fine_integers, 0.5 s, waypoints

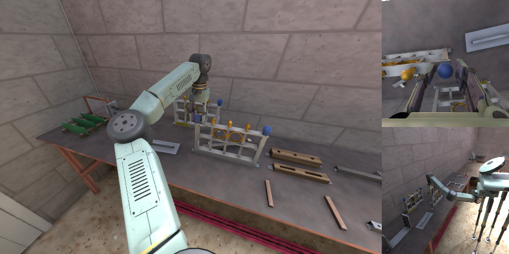R 800 11 236, 0 0 -100, 37 93 0, 46. Base. Head 4 35. Camera 244 6 559, 82 6 -57, 7 -100 0
80008,1094,23612,-5859,-30832,-40,4636,0,0,0,719,6023

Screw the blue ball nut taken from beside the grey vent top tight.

77396,3429,29159,-5860,-30839,-41,7032,-29,7,6,712,6028
